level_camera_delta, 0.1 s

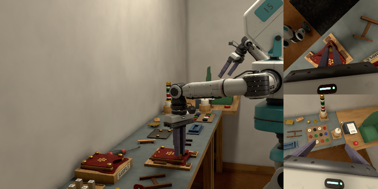R 553 207 1988, -43 82 38, 66 0 75, 128. L 141 439 1181, 0 100 0, -80 0 -60, 16. Base. Camera 1338, -1 16 99, 100 4 0

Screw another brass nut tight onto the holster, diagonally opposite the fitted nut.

R500500500 L501502501500500500490
